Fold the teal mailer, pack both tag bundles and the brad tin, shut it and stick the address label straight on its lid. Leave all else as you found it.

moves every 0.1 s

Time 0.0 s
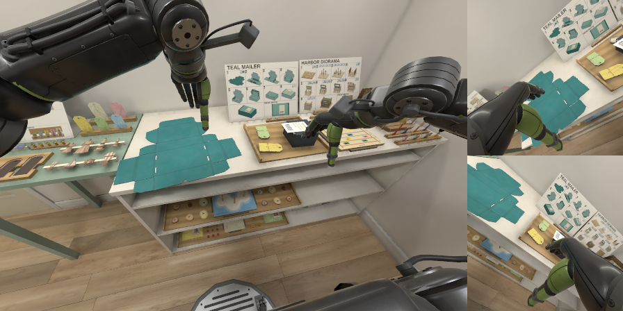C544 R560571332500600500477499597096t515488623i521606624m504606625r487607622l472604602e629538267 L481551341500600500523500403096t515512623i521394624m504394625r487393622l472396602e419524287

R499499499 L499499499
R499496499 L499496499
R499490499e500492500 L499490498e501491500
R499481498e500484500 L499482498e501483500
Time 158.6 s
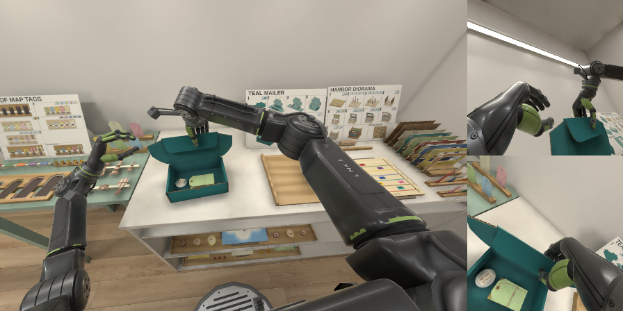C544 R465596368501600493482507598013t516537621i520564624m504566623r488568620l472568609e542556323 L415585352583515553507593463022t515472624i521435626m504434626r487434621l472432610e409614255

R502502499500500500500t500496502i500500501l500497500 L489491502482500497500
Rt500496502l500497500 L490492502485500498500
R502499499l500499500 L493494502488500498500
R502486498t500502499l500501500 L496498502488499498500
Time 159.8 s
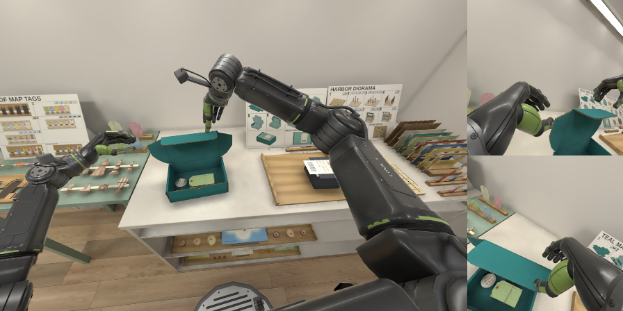C544 R479577369474596491482505598051t515514624i521581625m504581625r488582621l472585609e562554323 L409590357586535537519545413022t515472624i521435626m504434626r487434621l472432610e392603248

R533503505498500518500t500496500i500502500 L499506505483499497500
R533504505498500518500 L499508505482499497500
R534503506498501519500 L500507505483499497500
R534504506497501519500 L500507505483499497500
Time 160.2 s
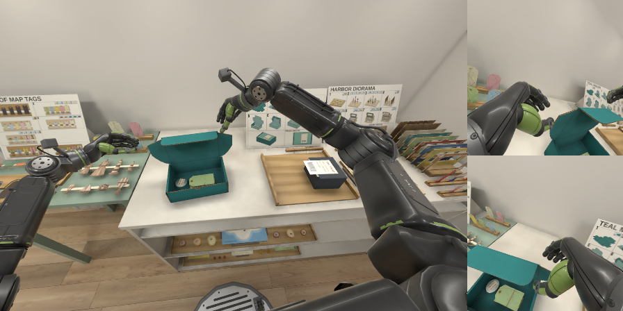C544 R492578372449585489482502598055t515512624i521582625m504582625r488583622l472585609e582564319 L409594359588539528522520405022t515472624i521435626m504434626r487434621l472432610e388596250

R535505506497500518500 L500507505483499497500
R533505505498500518500 L500505504486499498500
R532507505498501518500 L500504503489500498500
R527513506498501518500 L500502501494500499500
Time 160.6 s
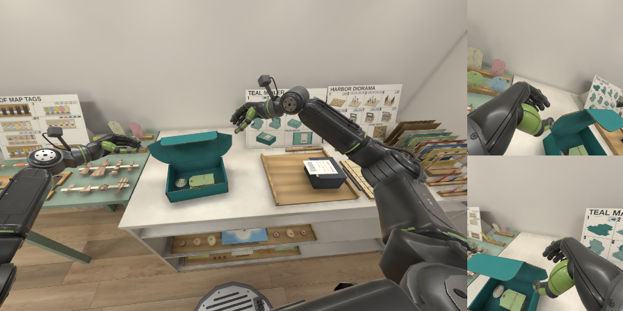C544 R505580375429569487482500598055t515512624i521582625m504582625r488583622l472585609e597573309 L408597361589540521523500403022t515472624i521435626m504434626r487434621l472432610e387591254

R522519507498502518500
R516529508497503518500
R511533508497503518500
R507531506498503515500
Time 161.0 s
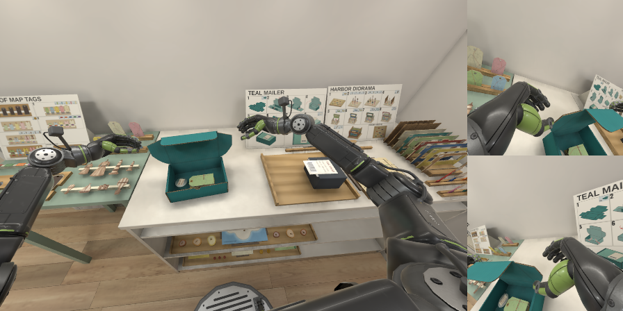C544 R511592379413547487486500599055t515512624i521582625m504582625r488583622l472585609e602584302 L408597361589540521523500403022t515472624i521435626m504434626r487434621l472432610e387591254

R505524505499502511500e497519491
R503512502499501506500 L500498499
hold
hold
hold
